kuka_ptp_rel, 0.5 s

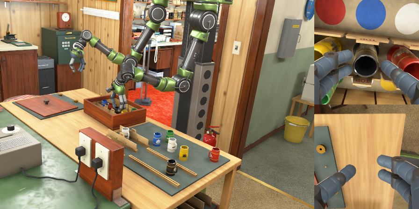R joints 30 19 104 27 -93 143, 555 -434 167, 0 0 -100, -96 -27 0, 30, tips 0 -24 146, 12 23 147, -12 23 147. L joints -10 9 101 37 -95 116, 520 80 71, 0 2 -100, 14 -99 -2, 40, tips 0 29 146, 12 -28 147, -12 -28 147. Torso joints 693. Base. Camera 1301 1477 675, -57 -75 -34, -81 58 9

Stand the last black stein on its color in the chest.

R: PTP_REL {A1 -0.02, A2 -0.01, A3 0.05, A4 -0.01, A5 -0.02, A6 0.02}
R: GRIP(29.8)
L: PTP_REL {A1 4.43, A2 2.01, A3 7.22, A4 0.99, A5 -7.41, A6 5.45}
L: GRIP(14.5)
L: SET_thumb({thumb_x 0.0, thumb_y -11.7, thumb_z 0.1})
L: SET_index({index_x 0.0, index_y 12.3, index_z 0.1})
L: SET_middle({middle_x 0.0, middle_y 11.5, middle_z 0.1})
